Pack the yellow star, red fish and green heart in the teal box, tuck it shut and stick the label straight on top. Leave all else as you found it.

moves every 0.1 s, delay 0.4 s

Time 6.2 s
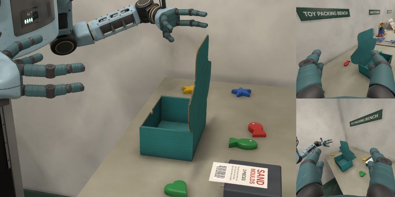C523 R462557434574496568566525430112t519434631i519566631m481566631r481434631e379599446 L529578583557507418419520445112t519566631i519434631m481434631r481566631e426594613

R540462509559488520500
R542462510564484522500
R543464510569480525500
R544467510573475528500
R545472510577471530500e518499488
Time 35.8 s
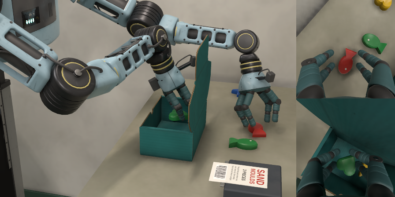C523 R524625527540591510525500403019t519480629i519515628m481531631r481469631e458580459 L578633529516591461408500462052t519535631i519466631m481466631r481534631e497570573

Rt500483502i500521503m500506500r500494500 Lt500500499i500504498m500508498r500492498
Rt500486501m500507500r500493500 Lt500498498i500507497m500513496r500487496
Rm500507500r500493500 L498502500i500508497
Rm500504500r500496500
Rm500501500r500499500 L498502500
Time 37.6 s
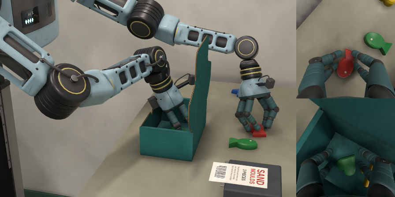C523 R524635527541590511525500403058t519463631i519537631m481538631r481462631e456582460 L578636528516591461408500462019t519520629i519485628m481473631r481527631e497569570

L497475500
hold
hold
hold
hold
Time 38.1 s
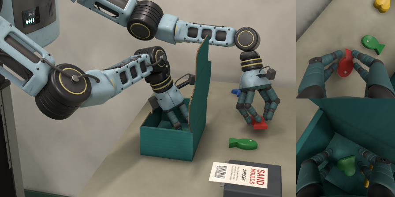C523 R524635527541590511525500403058t519463631i519537631m481538631r481462631e456582460 L578627528517591461408500462019t519520629i519485628m481473631r481527631e496571575

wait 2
R499488499 L496489505499498501500
R499476499 L493478511498496502500
R499460499 L489462520498494504500
R496450498t500503500i500497500m500496500r500504500 L485451527497492505500
R488446489499495499500t500504500i500494500m500494500r500506500e508487481 L483442531497490507500
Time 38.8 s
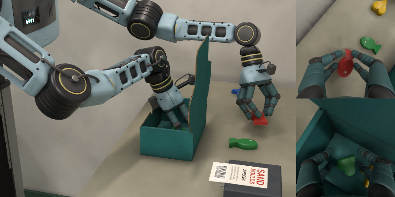C523 R524635527541590511525500403058t519463631i519537631m481538631r481462631e456582459 L578626528516591461408500462019t519520629i519485628m481473631r481527631e496571576

R478447479498489498500t500505500i500495500m500496500r500504500 L481438533496490507500e498495534
R467455467498483497500t500505500i500495500m500495500r500505500 L479436534496489507500
R459463458497479496500t500505500i500495500m500495500r500505500 L475437533496489507500
R456469453497476496500t500505500i500495500m500495500r500505500 L467441532497489506500
R458472451497475496500t500505500i500495500m500494500r500506500 L458446529498490504500
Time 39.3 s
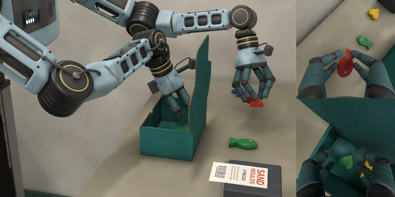C523 R522619526542590512527500404053t519465631i519534631m481534631r481465631e458579454 L574611537515590459412494453019t519520629i519485628m481473631r481527631e494573587

R464472449496474496500t500505500i500495500m500495500r500505500e472485438 L447455526499491502500e480503541
R472473447496474496500t500505500i500495500m500495500r500505500e470480440 L438464520501492500500e474502548
R483473445496474496500t500505500i500494500m500495500r500505500e470475444 L431476514502493498500e468497555
R492473443497475496500t500505500i500494500m500495500r500505500 L426487506503494497500e464497552
R503472440497475496500t500502499i500497499m500497499r500503499 L425500496503494496500
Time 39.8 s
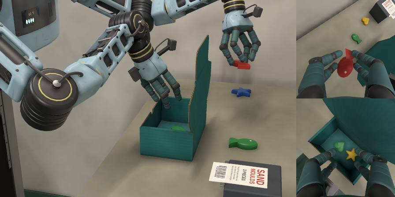C523 R509606511542588521552495415039t519472631i519528631m481528631r481472631e450577431 L563588549515589457420486442019t519520629i519485628m481473631r481527631e490573601

R511472439497475496500t500505499i500492498m500492498r500508498 L428512486504492496500
R518473438497475496500t500502499i500497499m500497499r500503499 L439525473504490497500
R521474441497476496500t500504499i500493498m500493498r500507498 L452535462504488498500
R519478449498480496500t500499501i500502501m500502501r500499501 L468543454503487498500
R515482461499484496500m500502501 L479547450503486499500
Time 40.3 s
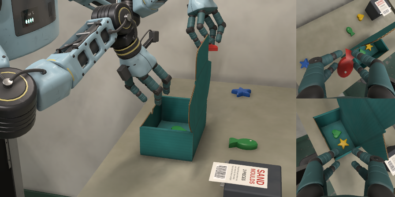C523 R504595490539587530577488437026t519479631i519521631m481522631r481478631e439567412 L538581553524589462426491433019t519520629i519485628m481473631r481527631e476573619

R509488475499490497500 L487548449503486499500
L491546450502487499500
L494540458502489499500
L495531467501491499500
L497520479
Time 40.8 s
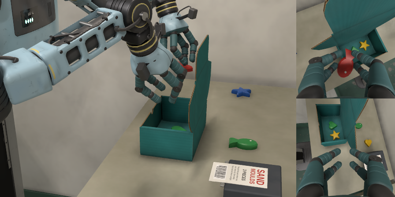C523 R511587470533586538590482461022t519480631i519519631m481519630r481481631e433560405 L523596538532590471438497422019t519520629i519485628m481473631r481527631e474582612

hold
L499504496500499499500
hold
hold
hold
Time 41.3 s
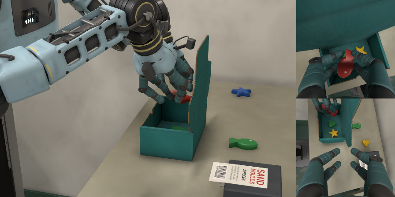C523 R512586468533586539591481464024t519480631i519520631m481520631r481480631e433560405 L522609524536591478449500414019t519520629i519485628m481473631r481527631e475588601

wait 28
L499508500
L500517500
L500529500
L500536500
L499540501
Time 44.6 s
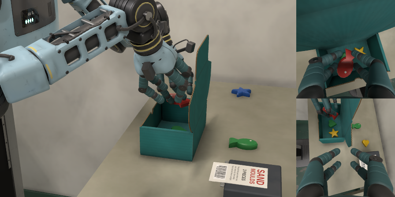C523 R512586468533586538591481464024t519480631i519520631m481520631r481480631e433560405 L522610523537590478449500414019t519520629i519485628m481473631r481527631e474588601

L499541501500500500500
L499537501e492504503
L499531501i500499500
L499520501t500503501i500495501m500508498r500492498
L498511500500500500500t500509502i500487503m500499500r500501500
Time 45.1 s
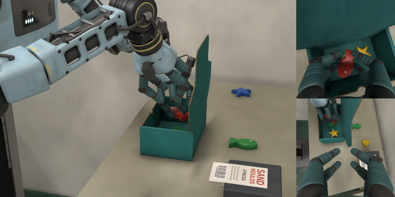C523 R512586468533586538591481464024t519480631i519520631m481520631r481480631e433560405 L522623523537590478449500414019t519520629i519485628m481473631r481527631e470591603

Lt500513502i500482503m500494500r500506500
Lt500511501i500484502m500493500r500507500
Li500490501m500493500r500507500
Lm500496500r500504500
Lm500499500
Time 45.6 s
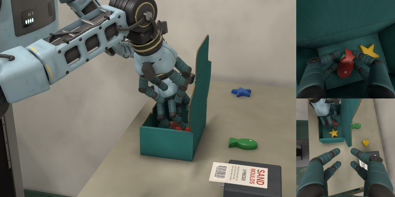C523 R512586468533586538591481464024t519480631i519520631m481520631r481480631e433560405 L522631523537591479449500414036t519528631i519476630m481471631r481529631e468592603

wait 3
L500499501
hold
L501500501
L500500501
hold
hold
L499491501
L499481501
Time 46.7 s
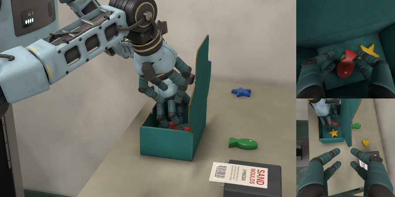C523 R512586468533586538591481464024t519480631i519520631m481520631r481480631e433560405 L522631523536591479449500414051t519534631i519466631m481466631r481534631e468592603

L500469500
L499460500
L499455500
L499454500
L499460500e515492494
L500468501
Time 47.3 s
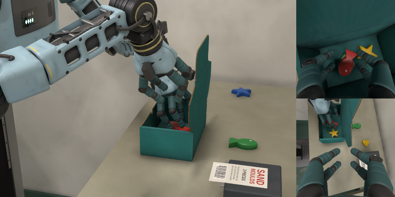C523 R512586468533586538591481464024t519480631i519520631m481520631r481480631e433560405 L522626523537591479449500414051t519534631i519466631m481466631r481534631e470591603

L500479501
hold
hold
hold
hold
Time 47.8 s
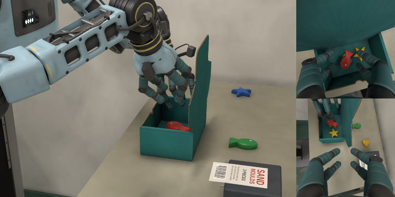C523 R512586468533586538591481464024t519480631i519520631m481520631r481480631e433560405 L522611523537591478449500414051t519534631i519466631m481466631r481534631e475588601

hold
B496502500
B486509501
L498499501 B473519502
B463526502
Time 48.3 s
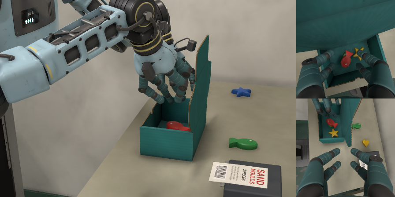C523 R512586468533586538591481464024t519480631i519520631m481520631r481480631e433560405 L523609523537591479449500414051t519534631i519466631m481466631r481534631e475588601

B461527502
B467522502
B480513501
hold
hold
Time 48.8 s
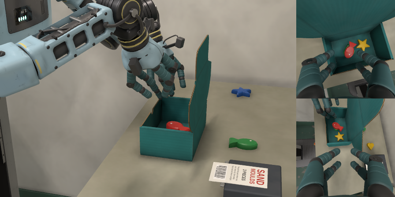C523 R501585482533586538591481464024t519480631i519520631m481520631r481480631e423560418 L511609537537590479450500414051t519534631i519466631m481466631r481534631e464588614

hold
hold
hold
hold
hold
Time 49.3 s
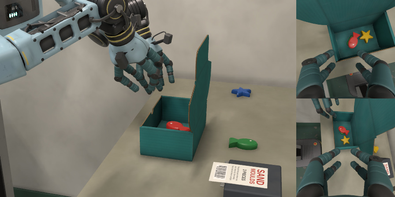C523 R499587485533586539592482464024t519480631i519520631m481520631r481480631e420560422 L509609540536591479450500414051t519534631i519466631m481466631r481534631e461588618

hold
hold
hold
hold
R507499498 L500489501500504499500t500498500i500504500m500504500r500496500
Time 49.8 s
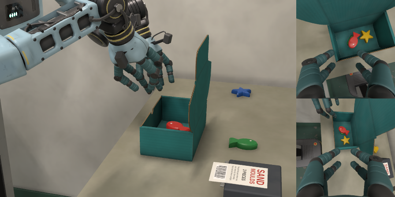C523 R498586486533586539591481464024t519480631i519520631m481520631r481480631e420560422 L508609541537591479450500414051t519534631i519466631m481466631r481534631e461588618

R517500495 L502477502500509498500t500494499i500509499m500509499r500491499
R531500490 L504460502500515497500t500499500i500502500m500502500r500498500
R541499487 L506447503500520497500t500495499i500506499m500506499r500494499
R546499486 L507439503500523496500t500496500i500502500m500503500r500497500
R546498486 L507434503500525496500t500498500i500504500r500496500e529468502
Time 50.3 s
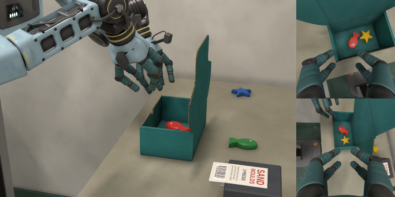C523 R500586485533586539592481464024t519480631i519520631m481520631r481480631e421560423 L508607541537590478447501415047t519532631i519469631m481468631r481532631e461587618

R540499488 L507433504501526496500t500495500i500509499m500508499r500491499e532458508
R531499490 L508434504501526496500t500496501i500504501m500504501r500496501e532452511
R519499494 L513439506500526496500i500504501m500504501r500496501e526456509
L520447508500526496500t500496501i500502501m500503501r500497501
R503499499 L531459511500526495500t500499500i500502500m500502500r500498500
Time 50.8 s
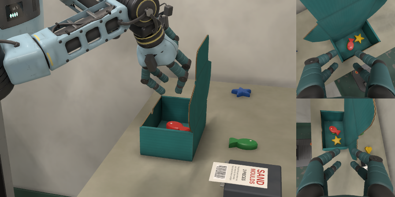C523 R516586480532586539592482465024t519480631i519520631m481520631r481480631e431559429 L511585542533589468425504434036t519527630i519475631m481474630r481526631e470578619

L541472513500526495500t500495499i500508498m500507498r500492498
L549487516500526495500t500497499i500504499m500503499r500496499
L552500517500526495500t500494499i500508498m500508498r500492498
L549515516500526495500t500500501i500497501m500498501r500503501
R499499500 L542528514500526495500t500501501
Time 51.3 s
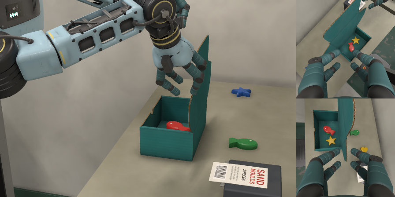C523 R521586479533586539592481464024t519480631i519520631m481520631r481480631e434558431 L520566545525588459408509463026t519522631i519480631m481480631r481520631e478564621

L532541511500525495500
L523550508500524495500t500501500
L515549505500520495500
L510541504500516496500
L505526502
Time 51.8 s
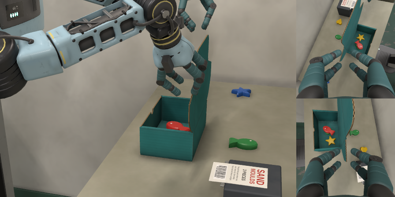C523 R522586479533586539591481464024t519480631i519520631m481520631r481480631e434558431 L537571550514586452401514496022t519520631i519481631m481481631r481519631e480562620

L502514501501505498500
hold
hold
hold
L499499500500500500500
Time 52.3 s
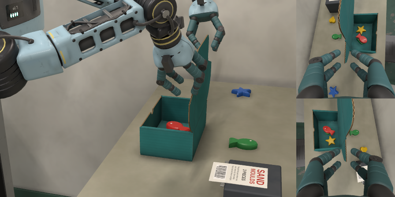C523 R522586479533586539591481464024t519480631i519520631m481520631r481480631e434558431 L542585552508586450403519516023t519520631i519480631m481480631r481520631e478566620

hold
R499501500t500501500i500499500r500501500 L499500500t500499500i500502500m500502500r500498500
R501506502t500504499i500494499m500494499r500506499 L499505497t500495499i500507498m500507498r500493498
R503512505t500504500i500496500m500496500r500504500 L500512494t500496500i500504500m500504500r500496500
R505517508t500503499i500496499m500496499r500504499 L500517490t500497499i500504499m500504499r500496499
R506520509t500504500i500497500m500497500r500503500 L501520488t500496501i500503501m500502501r500497501
R507520509t500504500i500496500m500497500r500504500 L500520488t500496500i500504500m500503500r500496500
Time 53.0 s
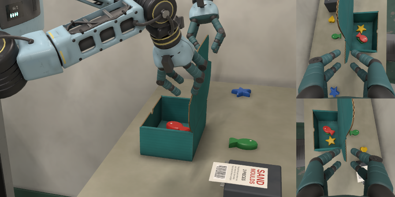C523 R522586479533586539591481464022t519481631i519519631m481520631r481481631e434559431 L542586552508586450403519517021t519519631i519482631m481482631r481518631e478566620

R506518508m500497501r500503501 L500518489m500503501
Rt500504501i500496501m500497501r500503501 Lt500495500i500505500m500504500r500496500
R501506503t500504500i500496500m500496500r500504500 L499506496t500495500i500504500m500504500r500496500
Rt500505500i500496500m500495500r500505500 Lt500495500i500504500m500505500r500496500
R499501501500501500500t500506500i500495500m500495500r500505500 L498500499500499500500t500495500i500504500m500505500r500496500
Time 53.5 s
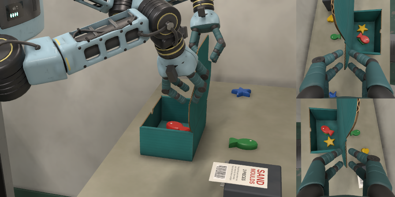C523 R524593482533586539592481464010t519487631i519513631m481514631r481487631e436561434 L543593548508586450403519517009t519513631i519488631m481487631r481513631e478569617

R498500501500504501500t500505500i500495500m500496500r500505500 L497500500500496501500t500500499i500499500m500504500r500496500
R496500502500509501500t500499500i500501500m500495500r500501500 L496500500500491502500t500499500i500501500m500501500r500500501
R494500503501515502500t500503498i500495498m500495498r500504498 L494500500500486503500t500496498i500506497m500505497r500496498
R493500504502520503500t500506496i500490495m500490495r500508495 L492500500500481504500t500493497i500512495m500510495r500491495
R492500504502523504500t500510495i500486493m500487493r500513493 L491499500500477504500t500491496i500514494m500514493r500488494
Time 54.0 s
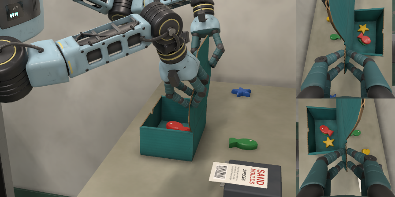C523 R525595483533586538591481463000t519492632i519509632m481509631r481492631e436562435 L543595547508586450403519516001t519508631i519491631m481491631r481508631e478569617

R492499505503524504500t500509496r500512494 L490499500500475504500
R491499506503525504500 L489499500499475504500
R491499506504526503500t500508497i500489495r500510496e497502498 L489499499499475504500i500511495
R491499507504526502500 L488500498498474504500r500491496
R491500508504526501500 L488500498497474503500
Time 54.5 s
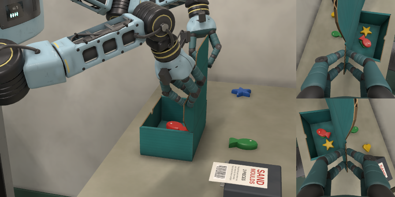C523 R523595484538587531581486442000t519493630i519507630m481508631r481494630e434563434 L540595547516587453401514492000t519507631i519493631m481492631r481506630e475571619

R490501509505526500500 L487500497496474502500
R490501510505526498500 L486501497495474502500e491508506
R489502510506525497500 L486501497494475501500
R490502511507525496500 L486502496493475501500
R490503511508524496500 L486503496491476501500
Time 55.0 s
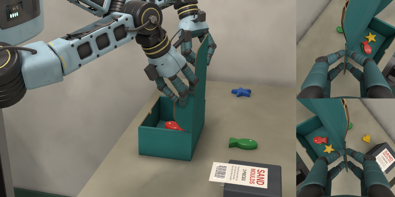C523 R520595486544587522557491419000t518493631i519507631m481509631r481494630e433564433 L537595546527587458409509460000t518507631i519493631m481492631r481506630e472575621

R490503511510524495500 L486503495489476501500
R490504511512523494500 L485504495486477501500
R490505511513522492500 L485505495485478500500
R490506511513521491500e486516502 L485506495484479500500
R490507512514520490500 L485507495483480499500
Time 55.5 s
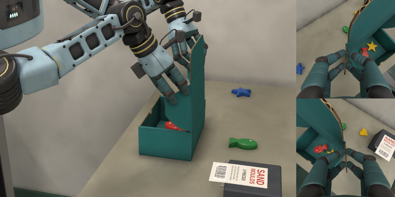C523 R516596489553584513528497404000t518493631i519507630m481508631r481494630e431569434 L532596545539583461426503432000t518507631i519493631m481492630r481506630e468578624

R490509511515519489500 L485509495482481499500
R489512511515517488500 L484512496481483498500
R486518511513514485500e469530507 L482518498481485494500m500511495r500489494
R482525511509511482500e459536510 L479525500483489489500
R480532509503505479500e451537511 L478532503487495484500
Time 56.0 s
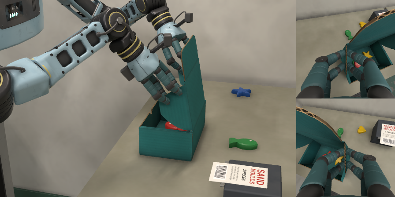C523 R513598494565575510501513401000t518493631i519507630m481508630r481494631e425575435 L527597544551575457448487416000t519507631i519493630m481493630r481507631e459585626

R480536506497499479500e447533511 L479536505492501480500i500508496
R483535504491495480500i500493497r500512494e449526511 L484535506496506479500
R487531502488493482500e455520511 L488531505500508479500i500506498
R490524501488493485500e464515510 L491525504502507482500
R493518500490494489500e473511509 L494519503503506486500
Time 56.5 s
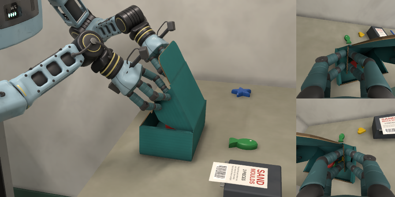C523 R507605497582556508493524403000t519492631i519505629m481508630r481493631e410587437 L520605544567555451456476413000t519508631i519495629m481492630r481507631e440591632

R496512500493496494500 L496513502
R498508500t500507497i500495499m500491496r500509496 L499509501502503496500t500493497i500505499m500509496r500491496
Rt500502499i500498500m500497499r500503499 L500506500t500498499i500502500m500503499r500496499
R500504500t500499500i500501500m500502500r500499500e496502504 L500504501t500501500i500499500m500498500r500501500
Rt500497500i500503500m500504500r500497500e497502504 Lt500503500i500497500m500496500r500502499
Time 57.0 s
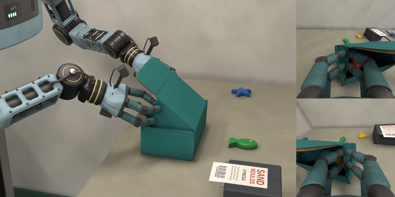C523 R503612497592539508504512401000t519492631i519506629m481508630r481493631e396593441 L516612545574539445445488417000t519508631i519494629m481493630r481508631e428591635

R499501500t500499500i500500499m500501500r500500499 L500501501t500501500i500500499m500499500r500499499
R492493498500500503500t500498500i500501500m500502500r500499500 L495494506502500503500t500502500i500498500m500497500r500501499
R485485497501500505500t500494500i500505500m500506500r500493499 L489486510502500505500t500506500i500494500m500494500r500506500
R479480497501500507500t500491500i500511501m500508500r500489499 L484481514503500507500t500508500i500488502m500491501r500510500
R478480497502499508500t500491499i500509501r500490498 L483480514503500507500t500508499i500491501r500509499e507478523
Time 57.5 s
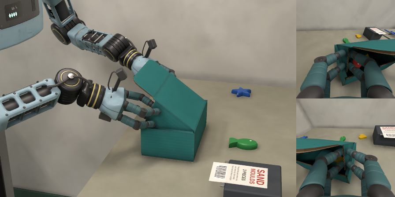C523 R503614497592539509505511401003t519490631i519509629m481510631r481490632e395594442 L516613546574538444444489418002t519511631i519492629m481490630r481511631e427591636

R483485498i500506502r500493499 L487485510502500506500t500506499i500494501r500507499
Rt500496499i500503501m500502500r500496499 L492491506i500497501
Rt500499500i500501501m500499500
Rt500505499i500495498m500494498r500507498 Lt500498500i500502500m500505499r500497500
Rt500509498i500490497m500489497r500513497 Lt500493499i500508498m500510497r500490498
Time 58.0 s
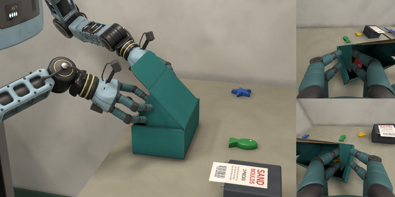C523 R496608496588546510504513401022t519479631i519517630m481518631r481479631e393591438 L511608550571545446445487418022t519521631i519483630m481482631r481521631e429585642

Rt500511498i500488496m500488496r500515497 Lt500490498i500512496m500514495r500485496
Rt500509498 L499499500t500490497
R499500502 L498499497t500491497i500507497m500508497
R500500505t500505499i500501501m500501501r500507498 L497499495t500494498i500501500m500501500r500491497
Rt500503499i500505502m500504502r500504499 L497499495t500496499i500496502m500496502r500495499
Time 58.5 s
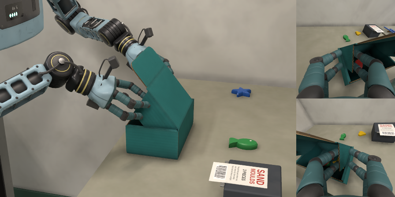C523 R496607497588547510505513401013t519481630i519511629m481510628r481481630e393591437 L510607550570547446445486418017t519521631i519487629m481489629r481521631e429583643

Rt500501500i500506503m500506503r500501500 Lt500499500i500494503m500494503r500498500
Rt500501500i500504502m500504502r500502500 Lt500500501
R499500501r500501500
Rt500498500i500505501m500506501r500499500 Lt500503501i500493502m500490502r500504501
Rm500506501
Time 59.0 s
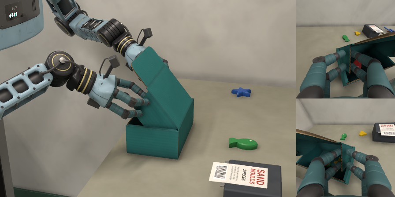C523 R496607498588547510504513401009t519485630i519510629m481509628r481485630e394592439 L510607549570547446445487417009t519515630i519490629m481493628r481515630e429585642

R499499500t500497501i500505501m500506501r500498501 Lt500506500i500491501m500488501r500507501
Rt500497501i500504501m500505501r500497501 Lt500506501i500493501
Rt500495501i500506501m500506501r500495501 Lt500504500i500495500
Rt500495500i500506500m500506500r500494500 Lm500497500
Rt500496500i500505500m500505500
Rr500496500
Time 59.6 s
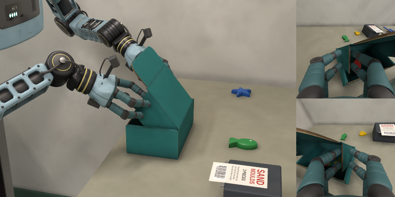C523 R496607498588547510504513401017t519483631i519516630m481516630r481484630e394592439 L510607548570547446445487418023t519520631i519481631m481481631r481520631e429585642

Rt500499500
Ri500501500
hold
hold
B496500500
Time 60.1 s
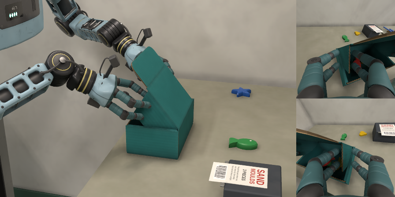C523 R496607498588547510504513401029t519477631i519523631m481523631r481477631e394592439 L510607548570547446445487418029t519523631i519477631m481477631r481522631e429585642

B485500500
B475500500
B473500500
L495498501 B482500500
hold
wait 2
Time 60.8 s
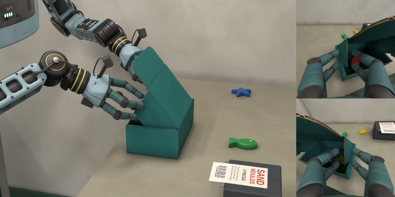C523 R488607500588547510505513401030t519477631i519523631m481523631r481477631e386592441 L502606551570546446445487418029t519523631i519477631m481477631r481522631e421585644

hold
hold
hold
hold
hold
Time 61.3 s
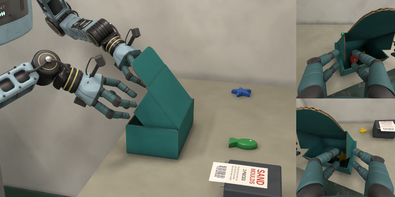C523 R487607501588547510504513401030t519477631i519523631m481523631r481477631e385592442 L501607551570547446445486418029t519523631i519477631m481477631r481522631e420585644

hold
hold
hold
R497498503499496500500t500501500i500498500m500499500r500501500 L505491507502499501500
R495497506499491501500t500505499i500493499m500493499r500507499 L513483514504498502500
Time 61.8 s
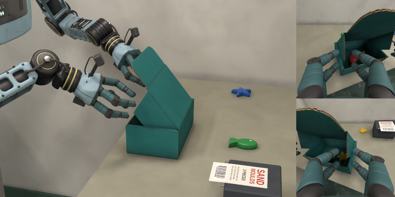C523 R487607501588547510504513401030t519477631i519523631m481523631r481477631e385592442 L501607551570547446445486418029t519523631i519477631m481477631r481522631e420585644

R492494511498484501500t500505500i500495500m500496500r500504500 L524470524507496504500
R489492515497479502500t500510500i500494500m500491500r500509500 L533463531509494506500
R487489519496476502500t500504501m500496501r500504501 L546460528510493509500
R488486521495474502500t500505500i500496500m500496500r500504500 L556465518509492512500
R490481526494474502500t500505500i500496500m500496500r500504500 L563478499506492515500
